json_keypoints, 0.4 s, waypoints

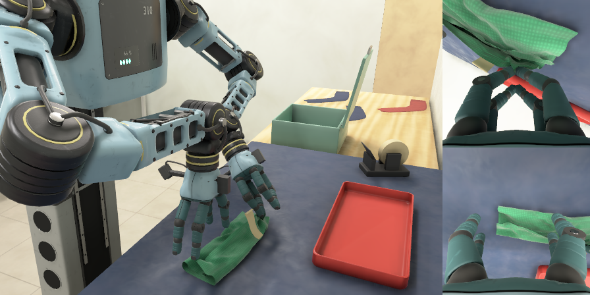R 321 -105 63, 3 -7 -100, 1 100 -7, 112, tips 19 -64 131, 19 64 131, -19 65 131, -19 -65 131. L 393 65 52, 67 -34 -66, 0 89 -45, 0, tips 19 6 129, 19 -7 131, -19 -5 132, -19 4 132. Base. Camera 623 -688 485, -39 85 -35, 91 42 1
{"right": {"points": [317.7, -97.1, 182.7, 321.2, -171.2, 67.7, 321.8, -39.8, 58.5], "thumb": [18.9, -64.4, 131.1], "index": [18.6, 63.9, 131.0], "middle": [-18.6, 64.6, 131.3], "ring": [-18.6, -64.6, 131.2]}, "left": {"points": [313.4, 105.7, 131.0, 393.5, 73.8, 47.0, 393.4, 56.0, 56.1], "thumb": [18.6, 6.1, 129.1], "index": [18.6, -7.1, 131.0], "middle": [-18.6, -5.3, 131.8], "ring": [-18.6, 3.6, 132.1]}, "base": [0.0, 0.0, 0.000]}

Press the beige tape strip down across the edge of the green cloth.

{"right": {"points": [324.2, -80.3, 176.5, 319.2, -156.7, 63.0, 319.4, -25.5, 51.2], "thumb": [18.8, -63.6, 130.7], "index": [18.6, 64.3, 130.9], "middle": [-18.6, 64.5, 131.4], "ring": [-18.6, -64.5, 131.3]}, "left": {"points": [313.0, 104.8, 131.6, 393.1, 72.9, 47.6, 393.0, 55.0, 56.6], "thumb": [18.2, -21.8, 109.8], "index": [18.6, 35.5, 92.7], "middle": [-18.6, 38.3, 89.8], "ring": [-18.6, -41.4, 87.7]}, "base": [0.2, 0.0, 0.000]}
